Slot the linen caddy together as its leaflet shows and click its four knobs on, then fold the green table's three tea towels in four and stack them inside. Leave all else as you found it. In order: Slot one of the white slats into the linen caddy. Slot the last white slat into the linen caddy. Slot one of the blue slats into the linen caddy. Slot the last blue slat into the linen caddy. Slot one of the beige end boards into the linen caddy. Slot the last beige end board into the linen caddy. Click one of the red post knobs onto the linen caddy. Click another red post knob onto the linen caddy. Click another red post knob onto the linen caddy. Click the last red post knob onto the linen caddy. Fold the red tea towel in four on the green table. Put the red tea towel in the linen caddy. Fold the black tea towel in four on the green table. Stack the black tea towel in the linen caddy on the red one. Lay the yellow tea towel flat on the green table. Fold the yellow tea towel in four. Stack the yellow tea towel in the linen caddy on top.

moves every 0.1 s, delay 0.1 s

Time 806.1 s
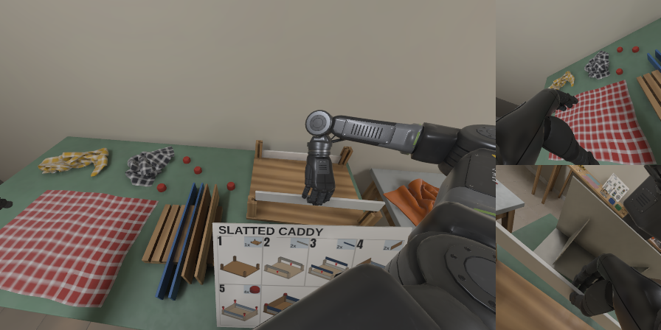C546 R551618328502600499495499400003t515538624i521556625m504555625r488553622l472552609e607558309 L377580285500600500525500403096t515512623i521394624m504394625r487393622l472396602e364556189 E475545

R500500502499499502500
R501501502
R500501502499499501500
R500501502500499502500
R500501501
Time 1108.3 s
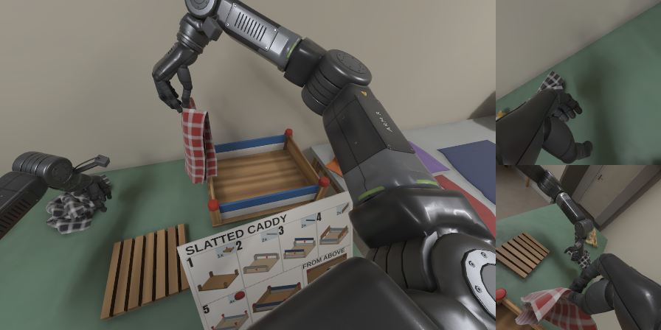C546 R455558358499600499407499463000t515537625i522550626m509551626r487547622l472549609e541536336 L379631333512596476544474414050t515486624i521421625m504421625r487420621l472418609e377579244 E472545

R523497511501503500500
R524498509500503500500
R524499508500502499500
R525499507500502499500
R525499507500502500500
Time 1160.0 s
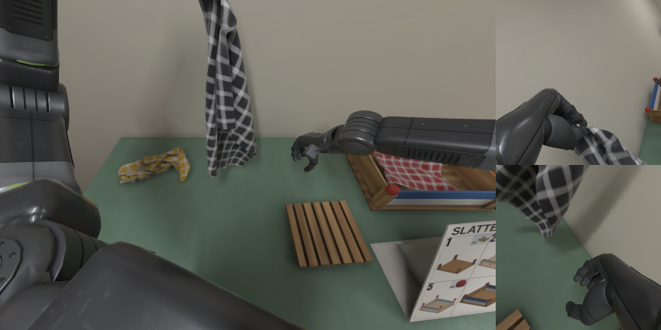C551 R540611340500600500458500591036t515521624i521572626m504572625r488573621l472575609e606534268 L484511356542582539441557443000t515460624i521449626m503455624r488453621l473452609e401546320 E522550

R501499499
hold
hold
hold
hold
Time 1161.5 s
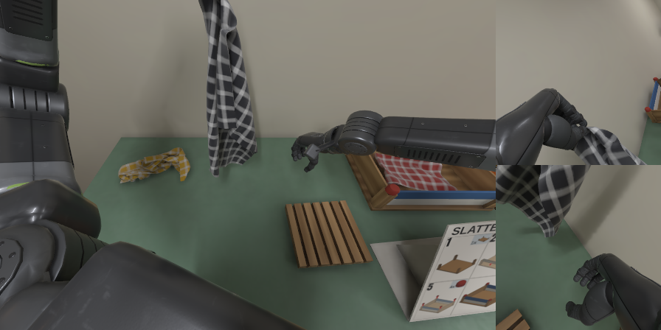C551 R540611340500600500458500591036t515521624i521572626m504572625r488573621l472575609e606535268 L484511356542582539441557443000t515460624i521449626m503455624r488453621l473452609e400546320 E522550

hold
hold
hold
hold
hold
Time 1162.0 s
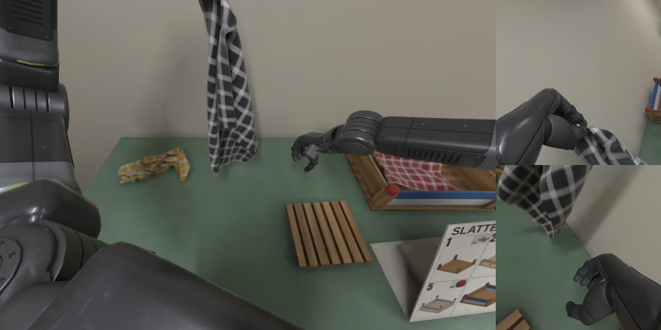C551 R540611340500600500458500591036t515521624i521572626m504572625r488573621l472575609e606535268 L484511356542582539441557443000t515460624i521449626m503455624r488453621l473452609e400546320 E522550

hold
hold
hold
hold
hold
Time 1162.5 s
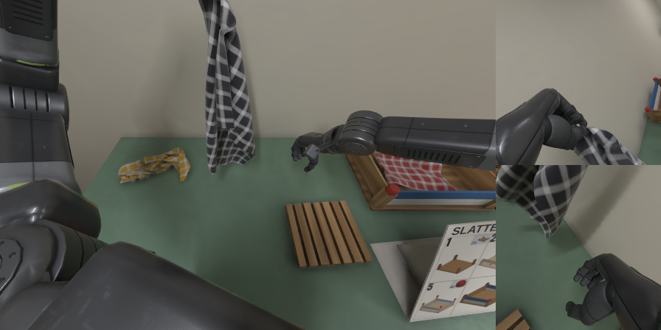C551 R540611340500600500458500591036t515521624i521572626m504572625r488573621l472575609e606535268 L484511356542582539441557443000t515460624i521449626m503455624r488453621l473452609e400546320 E522550

hold
hold
hold
hold
hold
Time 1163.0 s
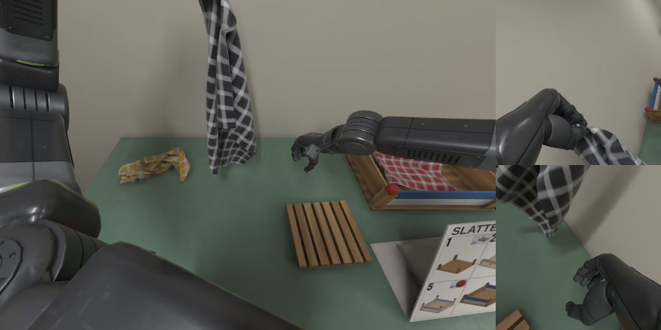C551 R540611340500600500458500591036t515521624i521572626m504572625r488573621l472575609e606535268 L484511356542582539441557443000t515460624i521449626m503455624r488453621l473452609e400546320 E522550

hold
hold
hold
hold
B497501503
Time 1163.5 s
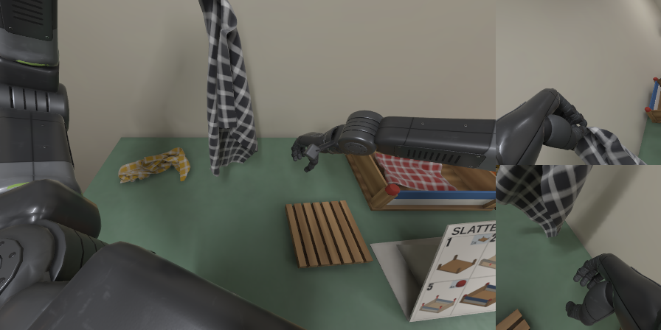C551 R540611340500600500458500591036t515521624i521572626m504572625r488573621l472575609e606535268 L484511356542582539441557443000t515460624i521449626m503455624r488453621l473452609e400546320 E522550

B488504509
B477509518
B466512527
B456515535
B447518541
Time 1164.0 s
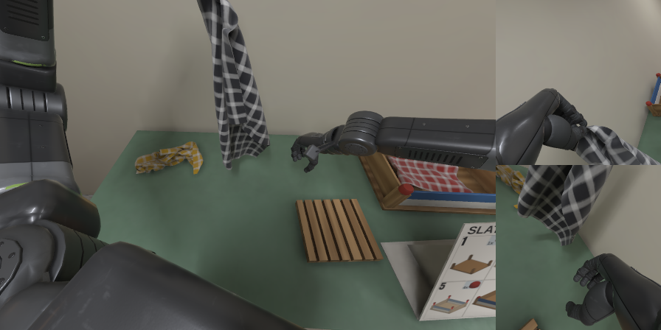C551 R539611339500600500458500591036t515521624i521572626m504572625r488573621l472575609e604534266 L484511355541582539441557443000t515460624i521449626m503455624r488453621l473452609e398546318 E522550

B442520545
L502500500 B439520548
B438520549
B442519546
B446518543
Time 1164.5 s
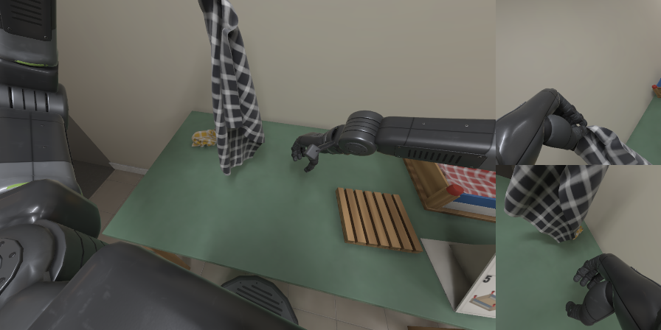C551 R541610340500600500458500591036t515521624i521572626m504572625r488573621l472575609e609534268 L484511355542582539441557443000t515460624i521449626m503455624r488453621l473452609e405546324 E522550

B452516538
B460514531
B470511524
B482507514
hold
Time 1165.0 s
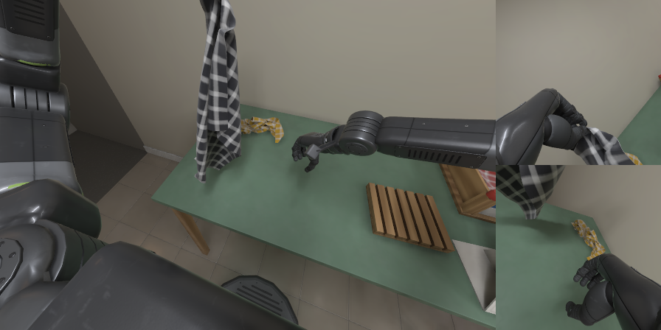C551 R541610341501600501458499591036t515521624i521572626m504572625r488573621l472575609e608535269 L485511356542582540441558444000t515460624i521449626m503455624r488453621l473452609e404546323 E522550

hold
hold
hold
hold
hold
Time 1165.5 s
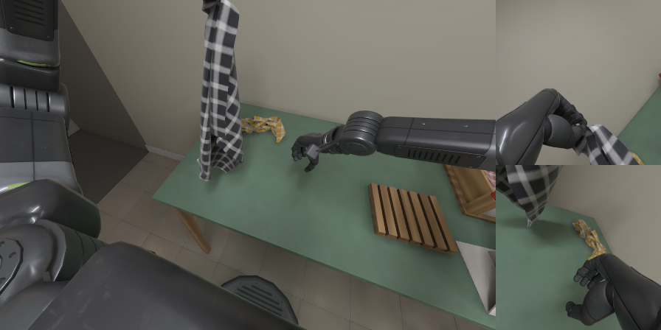C551 R540611340500600500458500591036t515521624i521572626m504572625r488573621l472575609e605535267 L484512356541582539440557443000t515458623i521448626m503454624r488453621l473452609e400546319 E522550

hold
hold
hold
hold
hold
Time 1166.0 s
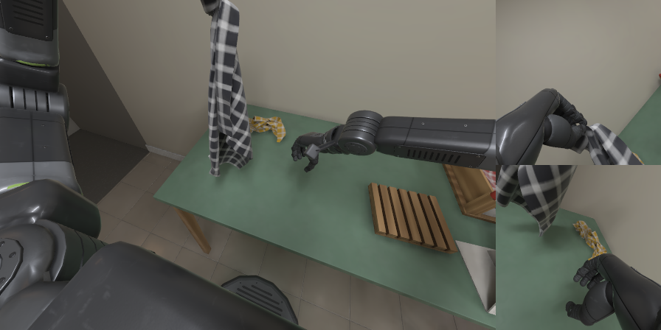C551 R541611340500600500458500591036t515521624i521572626m504572625r488573621l472575609e606535268 L485511356542582539441557443000t515457623i521448626m503455624r488453621l473452609e401546320 E522550

E496497
E478484
E453467
E435454
E438456
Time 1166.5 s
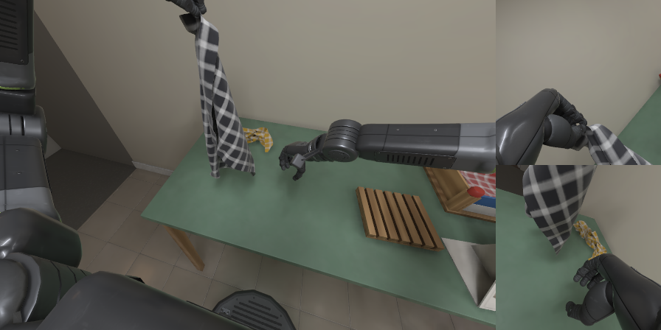C546 R528612344500600501448500585036t515521624i521572626m504572625r488573621l472575609e600536279 L470513353537582544447557437000t515457623i521448626m503454624r488453621l473452609e391548308 E515545

hold
hold
hold
hold
hold
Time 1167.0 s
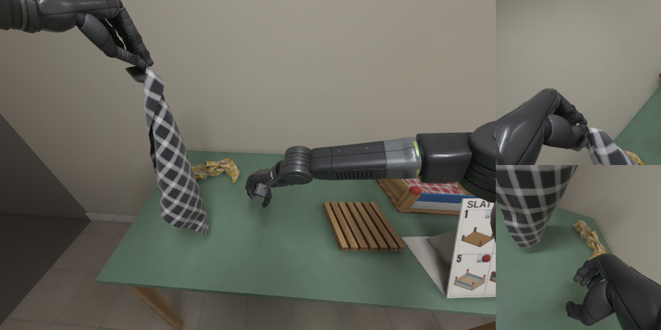C539 R506616346500600500434500575036t515521624i521572626m504572625r488573621l472575609e589539296 L448516345529582550459557429000t515457623i521448626m503454624r488453621l473452609e378551287 E505538

hold
hold
hold
hold
hold
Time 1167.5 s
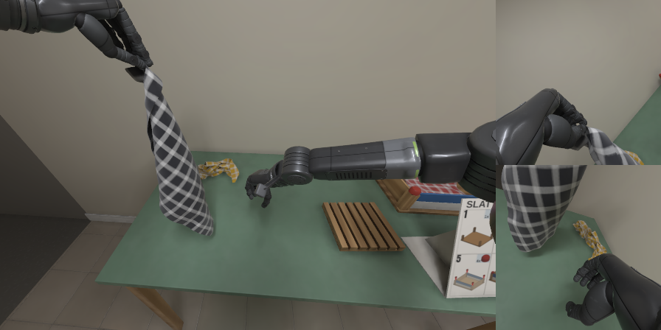C539 R506616346500600500433500575036t515521624i521572626m504572625r488573621l472575609e589539296 L448516345529582550459557429000t515457623i521448626m503454624r488453621l473452609e378551287 E505538

hold
hold
hold
hold
hold
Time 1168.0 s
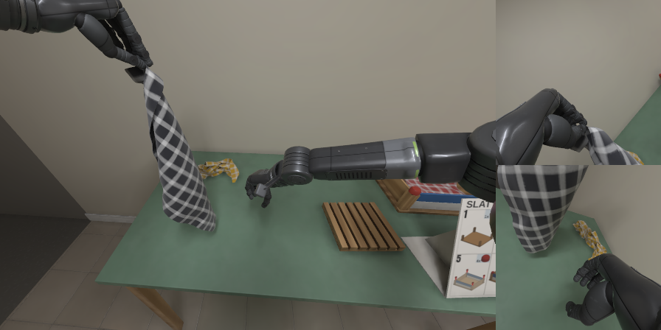C539 R506616346500600500433500575036t515521624i521572626m504572625r488573621l472575609e589539296 L448516345529582550459557429000t515457623i521448626m503454624r488453621l473452609e378551287 E505538

hold
hold
hold
hold
hold
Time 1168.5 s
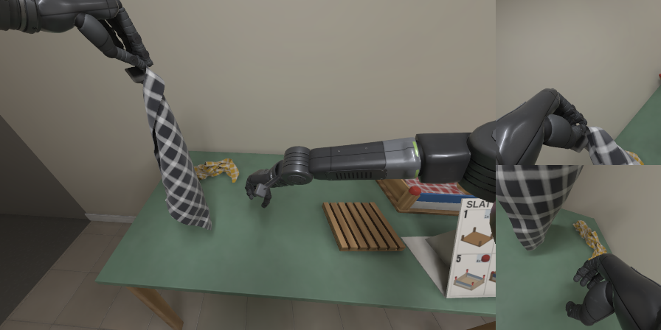C539 R506616346500600500433500575036t515521624i521572626m504572625r488573621l472575609e589539296 L448516345529582550459557429000t515457623i521448626m503454624r488453621l473452609e378551287 E505538

hold
hold
hold
hold
hold
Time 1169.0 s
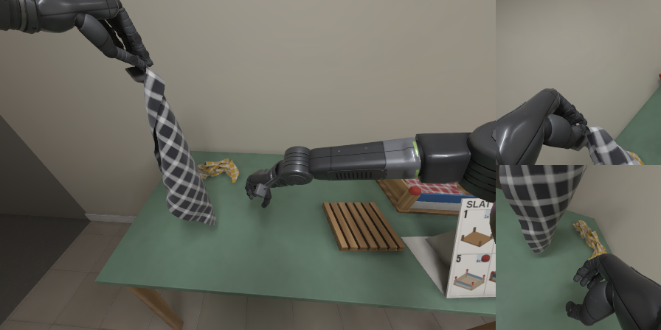C539 R506616346500600500433500575036t515521624i521572626m504572625r488573621l472575609e589539296 L448516345529582550459557429000t515457623i521448626m503454624r488453621l473452609e378551287 E505538

hold
hold
hold
hold
hold
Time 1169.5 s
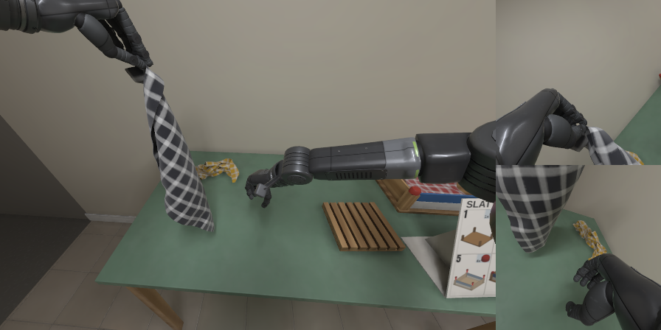C539 R506616346500600500433500575036t515521624i521572626m504572625r488573621l472575609e589539296 L448516345529582550459557429000t515457623i521448626m503454624r488453621l473452609e378551287 E505538

hold
hold
hold
hold
hold
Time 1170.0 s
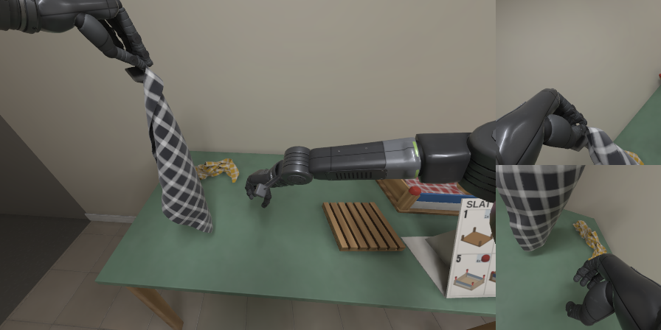C539 R506616346500600500433500575036t515521624i521572626m504572625r488573621l472575609e589539296 L448516345529582550459557429000t515457623i521448626m503454624r488453621l473452609e378551287 E505538

hold
hold
hold
hold
hold
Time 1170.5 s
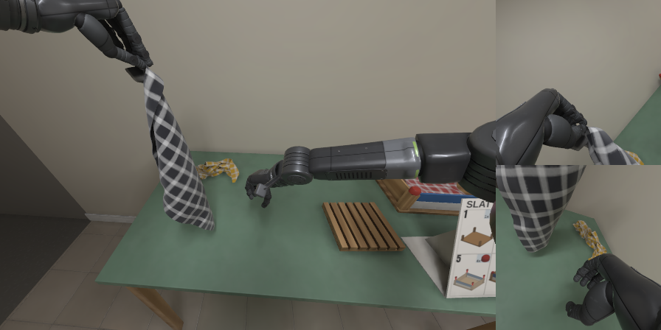C539 R506616346500600500433500575036t515521624i521572626m504572625r488573621l472575609e589539296 L448516345529582550459557429000t515457623i521448626m503454624r488453621l473452609e378551287 E505538

hold
hold
hold
hold
hold
